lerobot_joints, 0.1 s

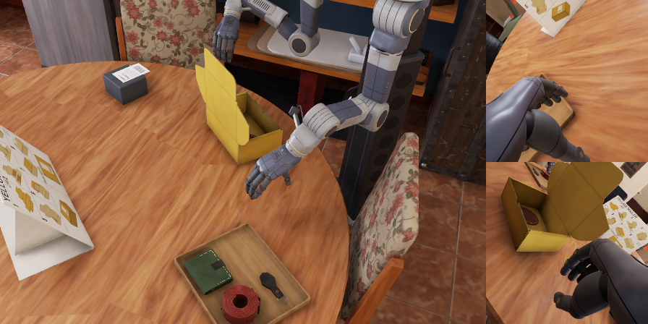R joints 43 8 9 100 54 -114 -86, 353 -300 137, 15 21 -97, 55 80 25, 26, tips 15 26 124, 21 67 125, 4 67 125, -13 68 122, -27 70 110. L joints 24 9 4 102 19 -79 -31, 459 325 119, 1 -1 -100, -100 7 -1, 93, tips 15 7 124, 21 -101 125, 4 -101 126, -13 -101 122, -28 -99 105. Torso joints 659. Base. Camera 856 1138 1038, -27 -68 -68, -94 35 2
{"right_j1.pos": 42.7, "right_j2.pos": 7.9, "right_j3.pos": 8.6, "right_j4.pos": 99.8, "right_j5.pos": 54.0, "right_j6.pos": -113.9, "right_j7.pos": -86.2, "right_grip.pos": 27, "right_thumb_x.pos": 14.7, "right_thumb_y.pos": 26.2, "right_thumb_z.pos": 124.2, "right_index_x.pos": 20.6, "right_index_y.pos": 67.3, "right_index_z.pos": 125.2, "right_middle_x.pos": 3.6, "right_middle_y.pos": 67.1, "right_middle_z.pos": 125.3, "right_ring_x.pos": -12.8, "right_ring_y.pos": 68.1, "right_ring_z.pos": 121.6, "right_little_x.pos": -27.4, "right_little_y.pos": 70.5, "right_little_z.pos": 109.6, "left_j1.pos": 24.3, "left_j2.pos": 8.6, "left_j3.pos": 4.2, "left_j4.pos": 102.2, "left_j5.pos": 19.4, "left_j6.pos": -78.7, "left_j7.pos": -30.8, "left_grip.pos": 97, "left_thumb_x.pos": 14.9, "left_thumb_y.pos": 7.3, "left_thumb_z.pos": 124.5, "left_index_x.pos": 21.3, "left_index_y.pos": -101.3, "left_index_z.pos": 125.3, "left_middle_x.pos": 4.1, "left_middle_y.pos": -100.7, "left_middle_z.pos": 125.6, "left_ring_x.pos": -12.8, "left_ring_y.pos": -101.3, "left_ring_z.pos": 121.8, "left_little_x.pos": -27.8, "left_little_y.pos": -99.5, "left_little_z.pos": 104.9, "t1.pos": 659.4, "forward.pos": 0.0, "left.pos": 0.0, "turn_left.pos": 0.0}

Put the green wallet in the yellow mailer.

{"right_j1.pos": 42.7, "right_j2.pos": 7.9, "right_j3.pos": 8.6, "right_j4.pos": 99.8, "right_j5.pos": 54.0, "right_j6.pos": -113.9, "right_j7.pos": -86.2, "right_grip.pos": 28, "right_thumb_x.pos": 14.9, "right_thumb_y.pos": 26.1, "right_thumb_z.pos": 124.3, "right_index_x.pos": 20.5, "right_index_y.pos": 67.4, "right_index_z.pos": 125.2, "right_middle_x.pos": 3.7, "right_middle_y.pos": 67.2, "right_middle_z.pos": 125.3, "right_ring_x.pos": -12.7, "right_ring_y.pos": 68.2, "right_ring_z.pos": 121.6, "right_little_x.pos": -27.3, "right_little_y.pos": 70.0, "right_little_z.pos": 109.6, "left_j1.pos": 24.0, "left_j2.pos": 18.3, "left_j3.pos": 4.4, "left_j4.pos": 88.4, "left_j5.pos": 16.0, "left_j6.pos": -73.2, "left_j7.pos": -28.0, "left_grip.pos": 97, "left_thumb_x.pos": 15.0, "left_thumb_y.pos": 6.9, "left_thumb_z.pos": 124.6, "left_index_x.pos": 21.2, "left_index_y.pos": -101.0, "left_index_z.pos": 125.3, "left_middle_x.pos": 4.1, "left_middle_y.pos": -101.2, "left_middle_z.pos": 125.6, "left_ring_x.pos": -12.7, "left_ring_y.pos": -101.5, "left_ring_z.pos": 121.7, "left_little_x.pos": -27.9, "left_little_y.pos": -100.3, "left_little_z.pos": 104.7, "t1.pos": 659.4, "forward.pos": -0.1, "left.pos": 0.0, "turn_left.pos": 0.0}
